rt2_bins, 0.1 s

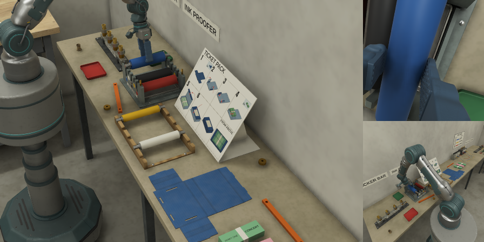R 589 -32 115, -1 -23 -97, 2 97 -23, 46. Base. Camera -192 -1928 1324, 36 70 -61, 89 -46 -1

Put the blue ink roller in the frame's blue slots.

0 128 128 124 128 127 128 151 128 128 128
